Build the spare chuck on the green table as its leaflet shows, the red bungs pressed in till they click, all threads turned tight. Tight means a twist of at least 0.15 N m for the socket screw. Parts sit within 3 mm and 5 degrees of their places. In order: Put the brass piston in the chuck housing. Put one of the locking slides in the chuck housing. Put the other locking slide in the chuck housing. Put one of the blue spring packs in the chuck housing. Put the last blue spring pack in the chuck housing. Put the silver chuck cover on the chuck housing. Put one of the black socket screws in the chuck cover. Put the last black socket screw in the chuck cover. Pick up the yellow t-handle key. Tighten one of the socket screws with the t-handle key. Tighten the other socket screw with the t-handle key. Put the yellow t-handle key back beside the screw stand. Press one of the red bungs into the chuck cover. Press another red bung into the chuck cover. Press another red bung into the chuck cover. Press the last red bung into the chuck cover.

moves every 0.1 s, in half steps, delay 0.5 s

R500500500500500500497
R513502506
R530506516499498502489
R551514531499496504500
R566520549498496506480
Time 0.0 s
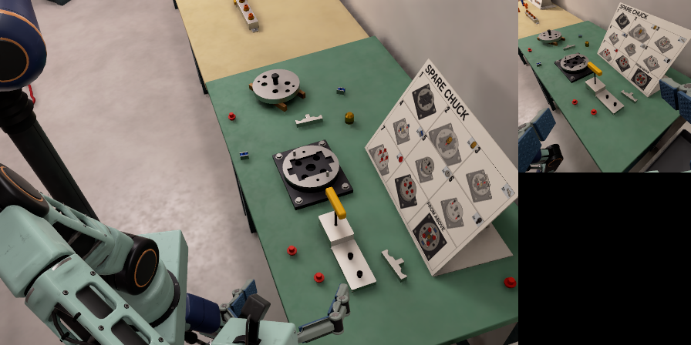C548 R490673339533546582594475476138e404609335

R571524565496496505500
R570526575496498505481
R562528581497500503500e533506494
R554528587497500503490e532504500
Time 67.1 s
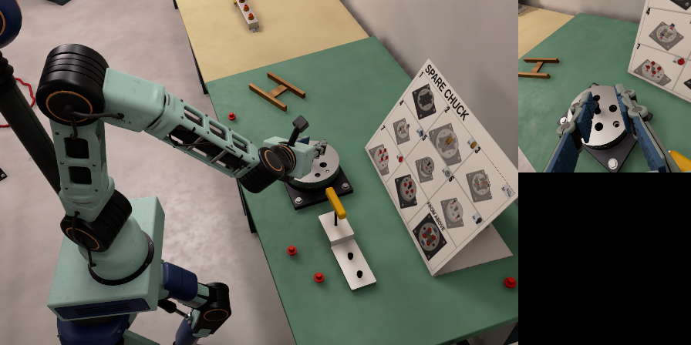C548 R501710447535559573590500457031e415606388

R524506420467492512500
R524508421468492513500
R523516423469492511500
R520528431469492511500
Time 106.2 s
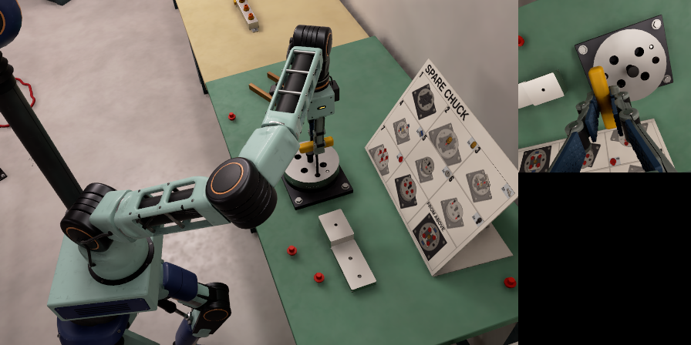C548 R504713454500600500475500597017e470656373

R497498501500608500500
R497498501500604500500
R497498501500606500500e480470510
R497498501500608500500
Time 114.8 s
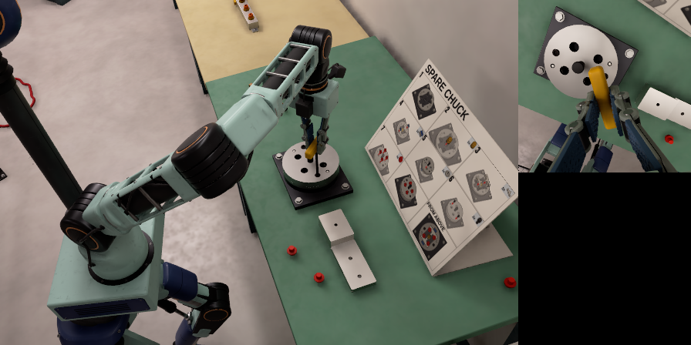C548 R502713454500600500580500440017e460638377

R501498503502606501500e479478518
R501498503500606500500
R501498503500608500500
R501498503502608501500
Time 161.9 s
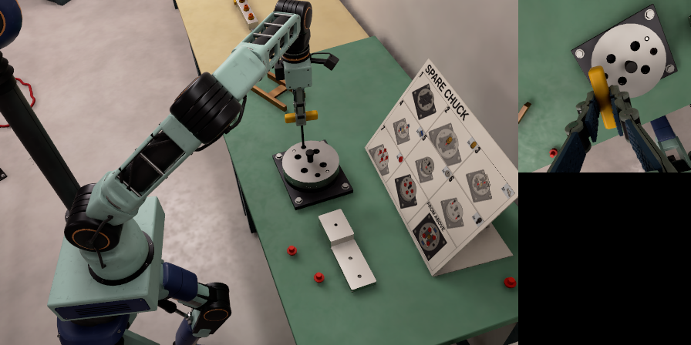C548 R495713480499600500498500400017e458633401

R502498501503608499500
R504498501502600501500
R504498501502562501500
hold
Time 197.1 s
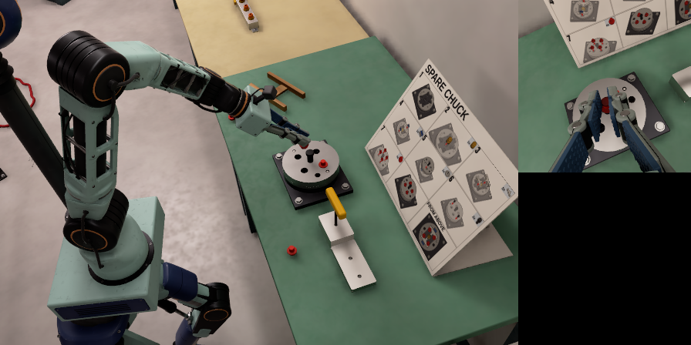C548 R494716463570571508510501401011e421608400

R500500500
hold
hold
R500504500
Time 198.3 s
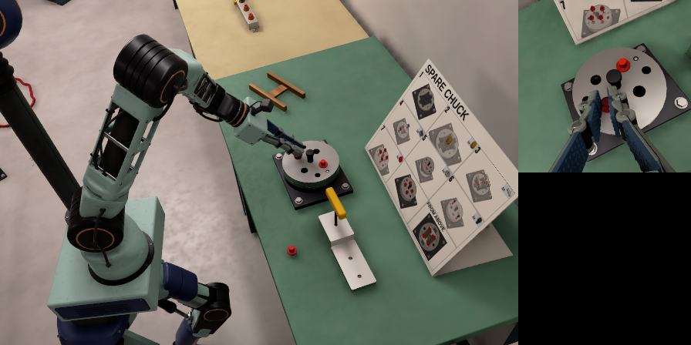C548 R490733471568573504506500400011e438617408

hold
hold
hold
hold
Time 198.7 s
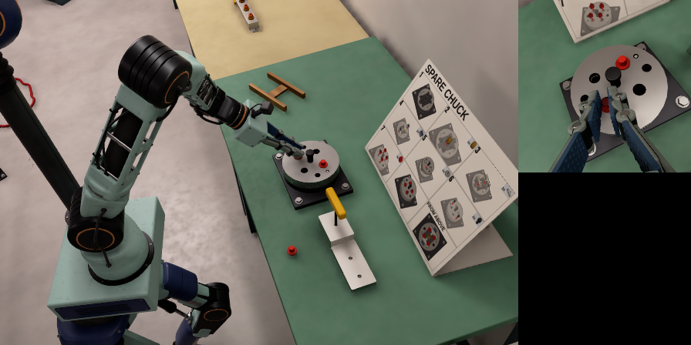C548 R490735471568573505506500400011e439619409

hold
R498504499498500499500
R498508499
R500510500
R500512500
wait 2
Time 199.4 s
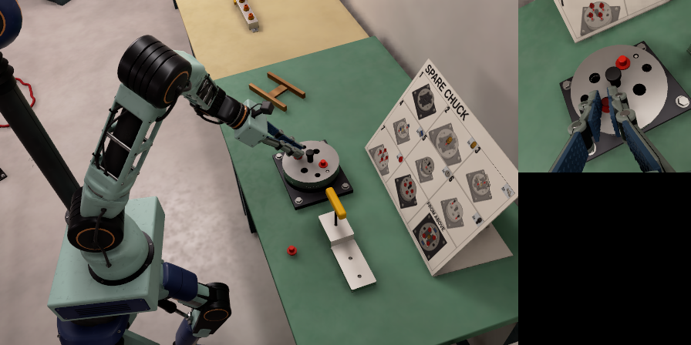C548 R490735471568573505506500400011e439618409

R501506498
R501502498
R500500500
hold
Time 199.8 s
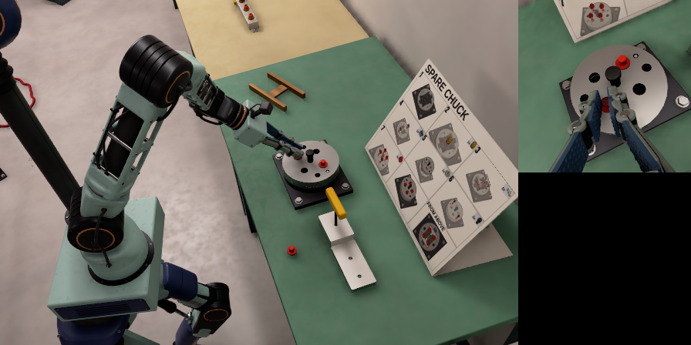C548 R490735471569572504506500400011e440619410

hold
R500500500500500500510
hold
hold
hold
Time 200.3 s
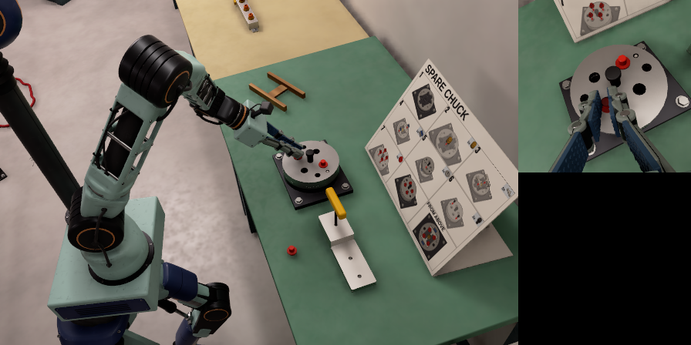C548 R490735471569573504506500400011e439619409

hold
R500498500
hold
hold
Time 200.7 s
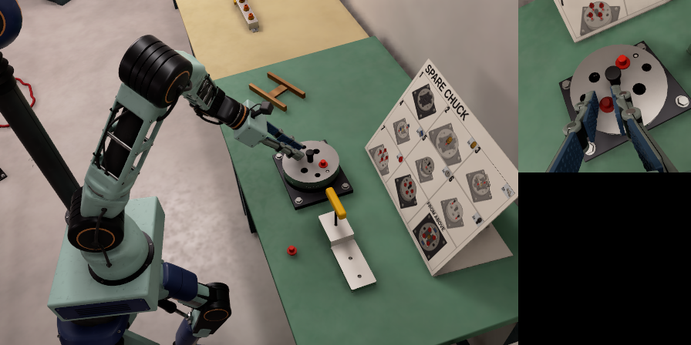C548 R490735471569573504506500400021e439619409

hold
R500482500
R497466503500498500500
R484466518500490500500
R467476536499482502507
R451486553499474502500
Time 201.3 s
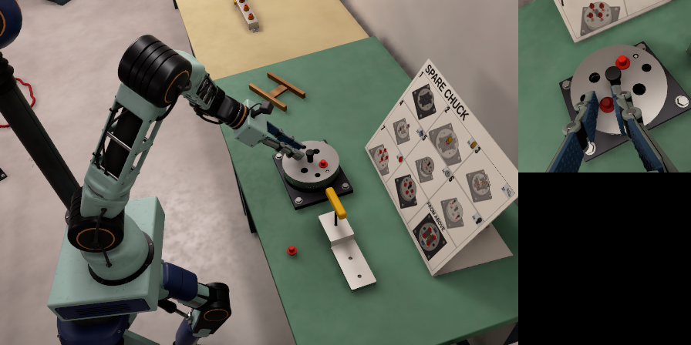C548 R490735471569573504506500400021e439619409

R439494564500468500512
R437500566499466502500
R439504564499464502505e503502505
R444504562499464502500
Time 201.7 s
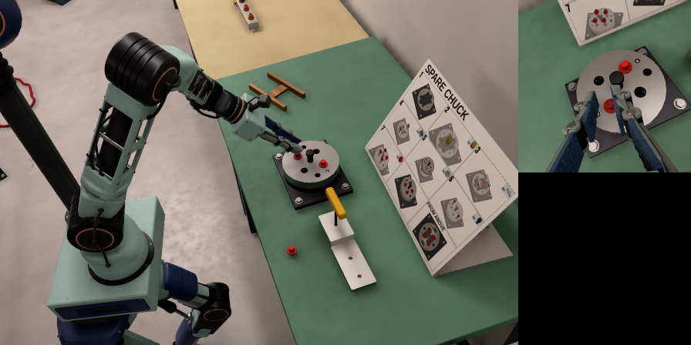C548 R488730473568573506510500400021e434615407

R445506560501464503505
R445506560501464503500
R445508558499464502500
R445508558499464502500
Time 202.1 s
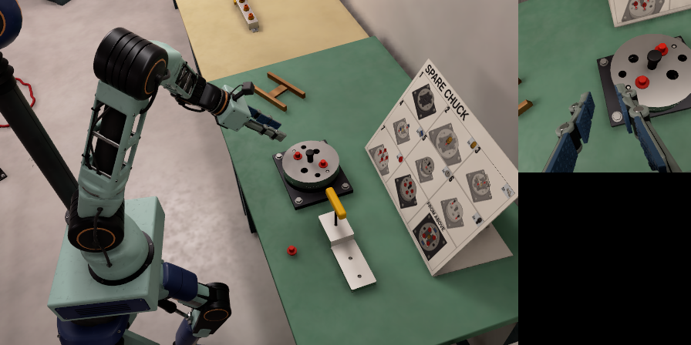C548 R476728486564574521531499405034e431614409

R445510560499462502500
R444512562499464502500
R441516565499464502500
R440522562499466502500
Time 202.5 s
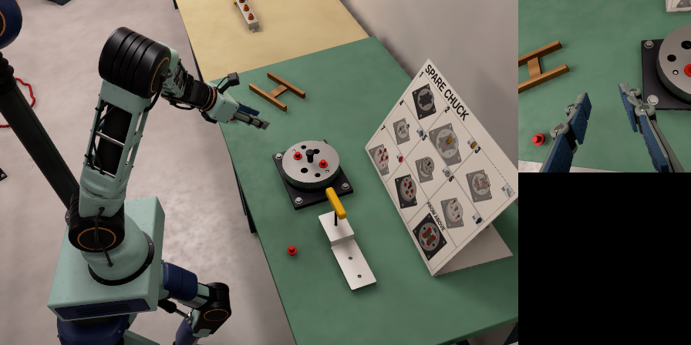C548 R464729499555575537556500417043e432615411

R446528556499470502500e535536535
R462532538499480502500
R481530519502488501500
R494516506
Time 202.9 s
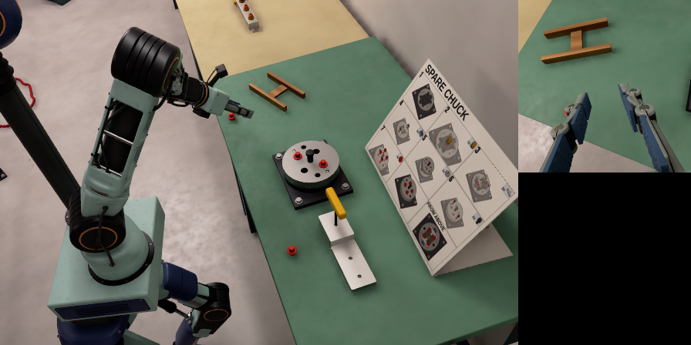C548 R451731512542576550577499436043e436618415

hold
R500500500
hold
R502502501500500500486
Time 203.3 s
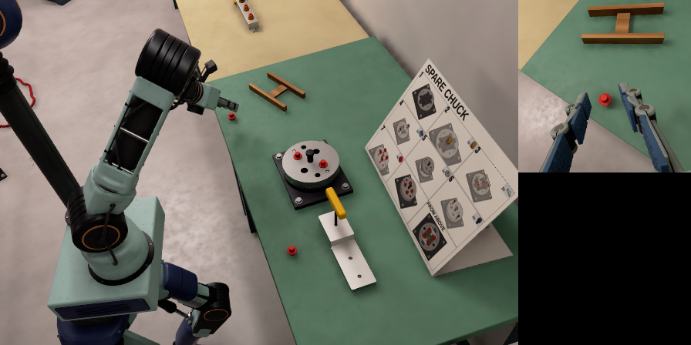C548 R440737524530577556589500453043e442625423

R506506508
R510514516
R511526516
R510532514
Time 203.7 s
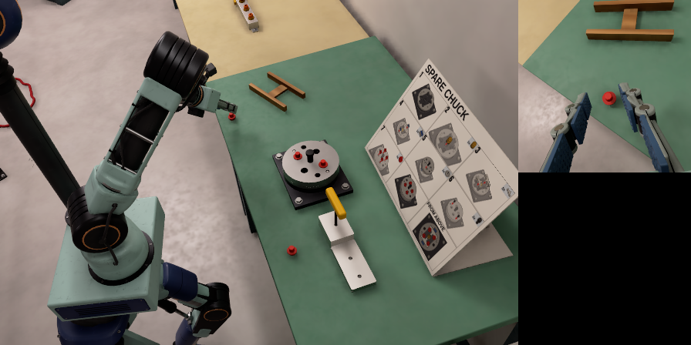C548 R439740525529576558590500456043e444627424

R507528511500500500500
R503522503
R500512500
hold
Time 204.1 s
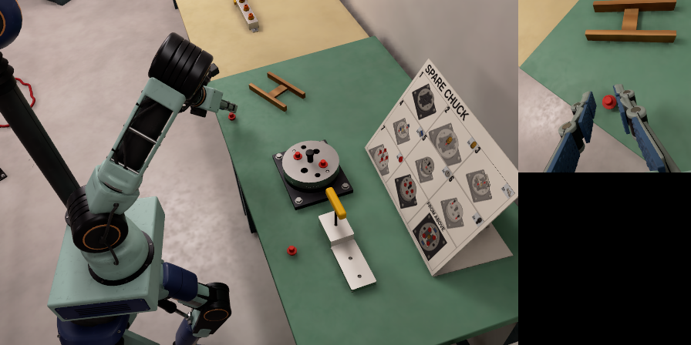C548 R440742527529576558590500456029e445629425

hold
hold
R498500499500500500470
hold
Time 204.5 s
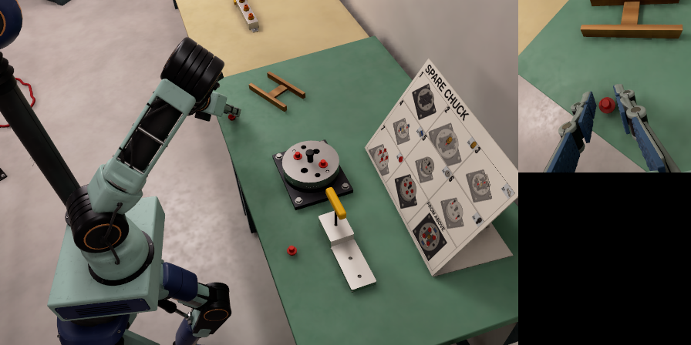C548 R442748529529576558590500455029e449634429

hold
hold
hold
hold
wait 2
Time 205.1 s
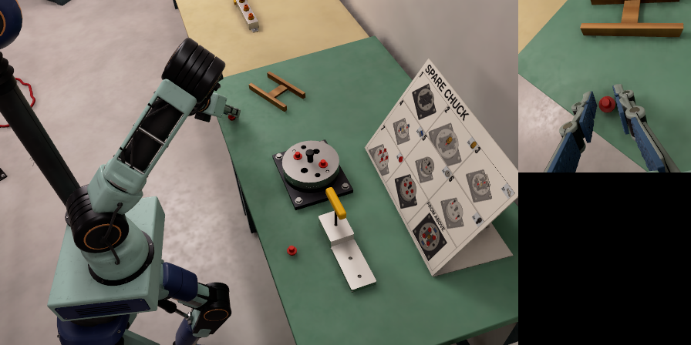C548 R441748529529576558590500456023e449635429

R501482498
R505466491
R513460466
R524462440
R531466419
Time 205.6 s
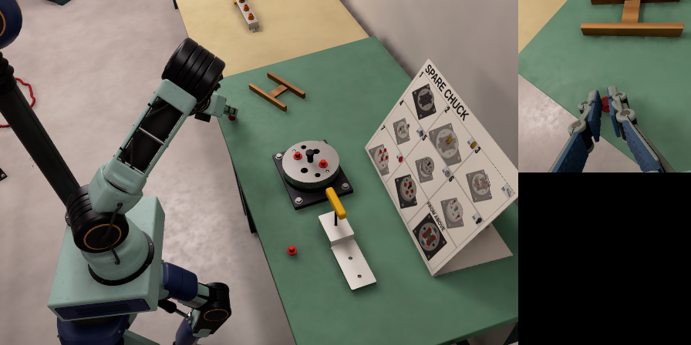C548 R441748529529576558590500456011e449635429

R535474406
R540480404
R542482402
R548484404
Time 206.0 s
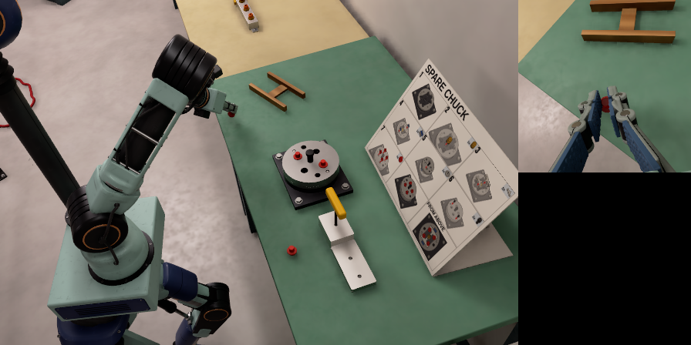C548 R443742526529576558590500456011e446629424

R556484407
R562482413
R567482417
R574484423
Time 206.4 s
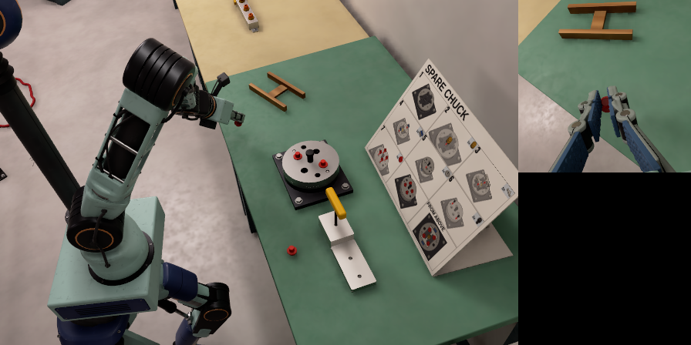C548 R449736509529576558590500456011e440618405

R581484427
R584486431
R585488433499500497500
R579498439
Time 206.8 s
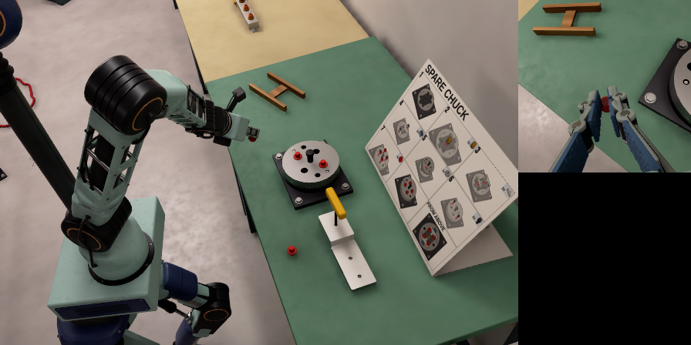C548 R462732486528576558590500456011e432613387

R567510448
R542522467
R520526485
R506518496
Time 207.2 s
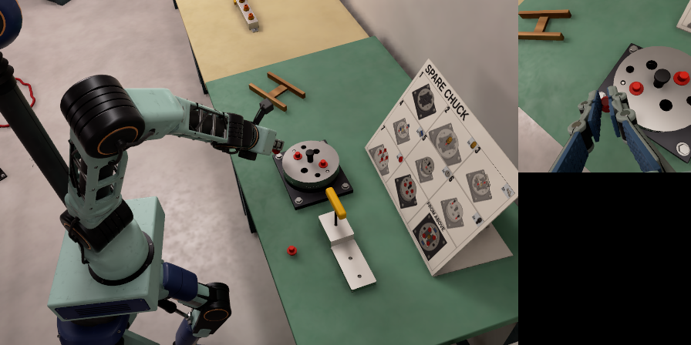C548 R479728469528576558590501456011e427612376

hold
R500500500
hold
hold
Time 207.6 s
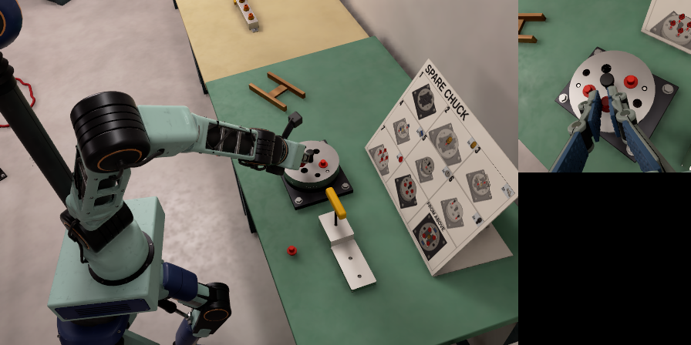C548 R493729459528576558590500456011e431616371

R499504502
R499508502
R500512500
R500510500
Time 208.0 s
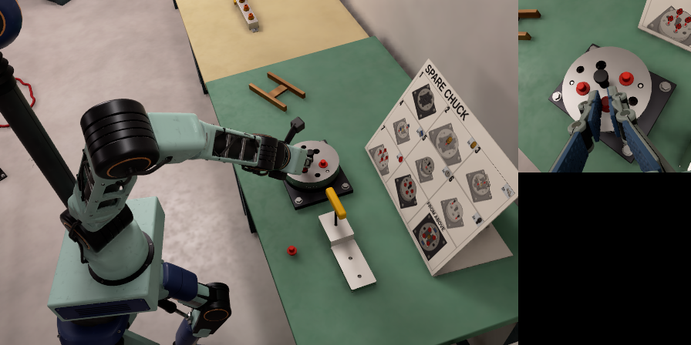C548 R494732458529576558590500456011e433617369

R500510500
R500512500
R500510500
R500510500
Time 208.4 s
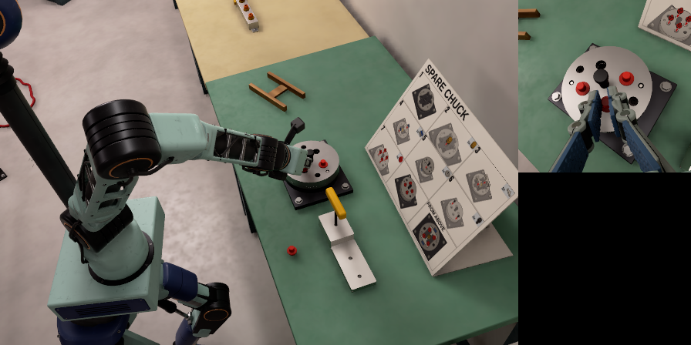C548 R494733458529576558590500456011e434618369

R500500500
hold
hold
hold
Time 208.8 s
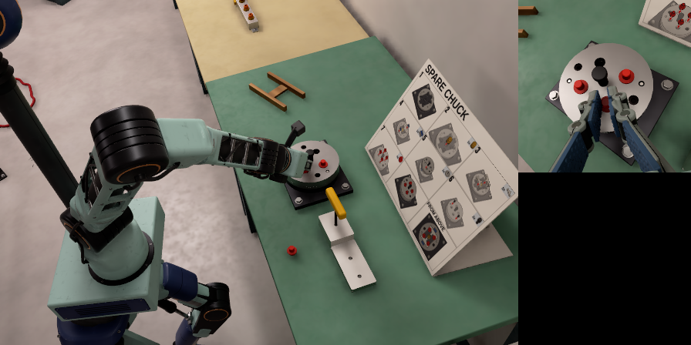C548 R494736458529576558590500456011e436620368

hold
hold
R501498498500500500510
hold
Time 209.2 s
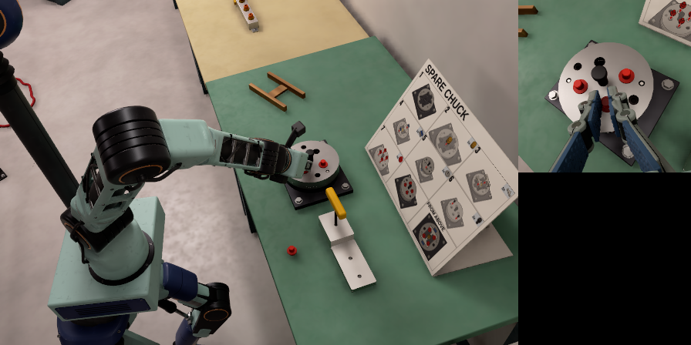C548 R494736458529576558590500456011e436620368

hold
hold
hold
R500498500
hold
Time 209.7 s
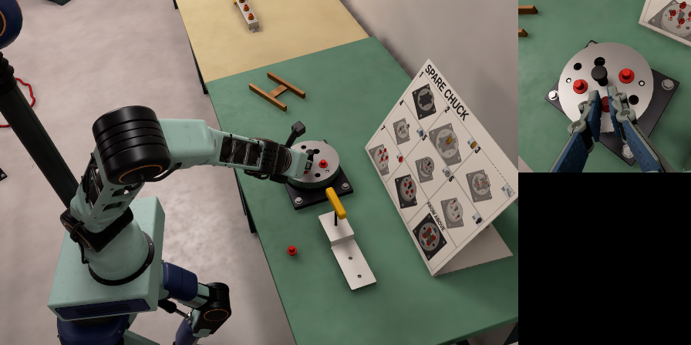C548 R494736458529576558590500456011e436620368

hold
R500500500
hold
hold
R500484500
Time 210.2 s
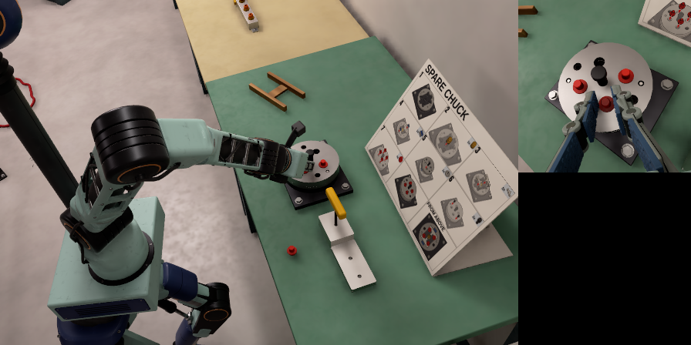C548 R494735458529576558590500456021e436619368

R499468497
R493468483
R491476463500500500508
R486484434499500502500
R479494415497500501514
R477502404497500501500
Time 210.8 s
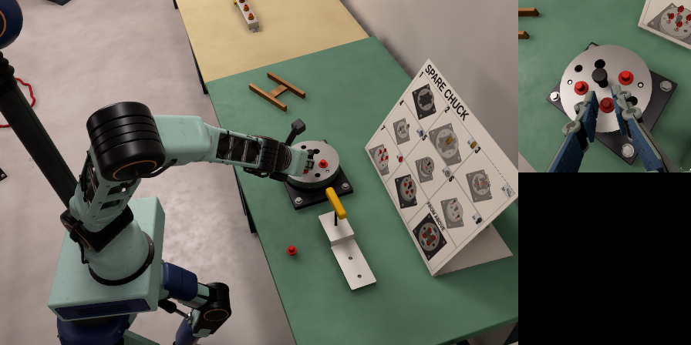C548 R494734458529576558590500456021e434618369

R477508402497498501508
R477510402497498501500
R477512404497500503500e454502466
R475516403e458504467
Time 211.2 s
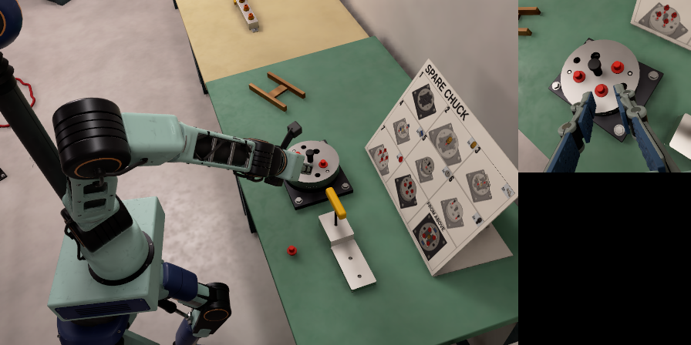C548 R492728447529577557589500455031e424614367

R477520404497500501500e465506472
R480528413497500501500e478510472
R482534425497500503500e489514469
R489534450
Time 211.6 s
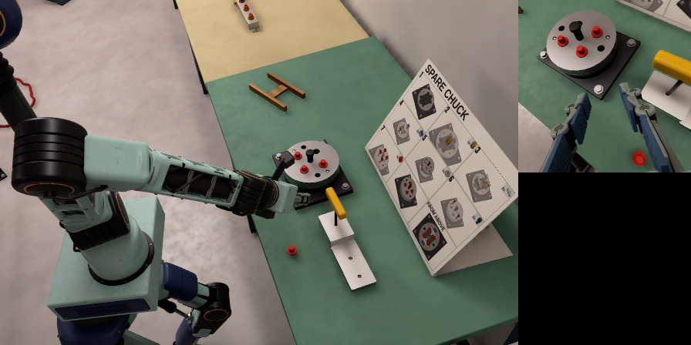C548 R487729426528578556590499456043e413613359

R495530475
R498520493
hold
hold
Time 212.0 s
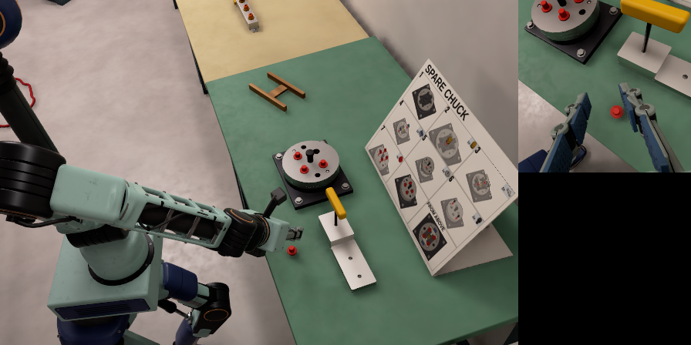C548 R482734406528579555589500455043e405615351

hold
R507506511500500500486
R513514519
R514524521
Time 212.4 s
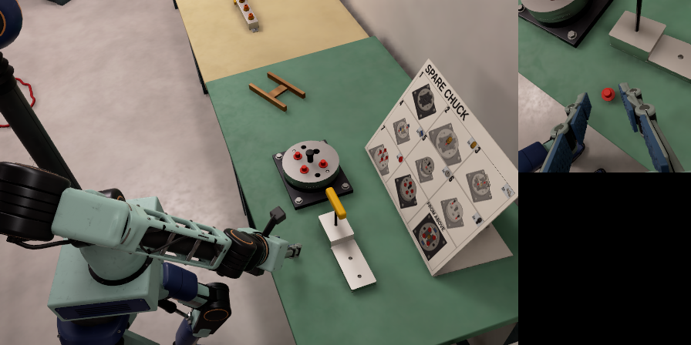C548 R480740401527579555590500456043e405618345

R512528521
R508528513
R503524503
R500514500
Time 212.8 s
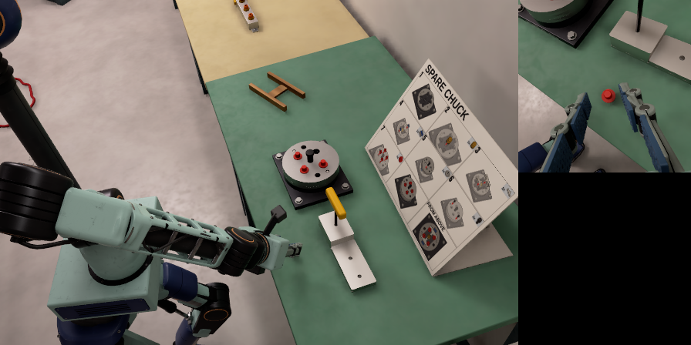C548 R481740402527580554590500456043e407618345

hold
hold
hold
R500500500498500499470
